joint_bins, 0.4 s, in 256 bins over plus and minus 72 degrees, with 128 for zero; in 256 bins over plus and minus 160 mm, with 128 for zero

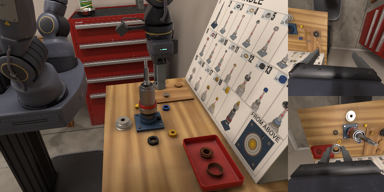R joints 12 16 3 98 -23 65 2, 436 -325 216, 0 0 -100, 1 100 0, 36. L joints -14 17 3 83 -20 86 20, 452 184 342, 0 0 -100, 0 100 0, 110. Torso joints 503. Base. Camera 337 -831 481, 9 85 -52, 99 -14 -5

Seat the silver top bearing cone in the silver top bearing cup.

114 119 135 124 130 147 142 61 128 128 128 128 128 128 128 255 128 128 128 128
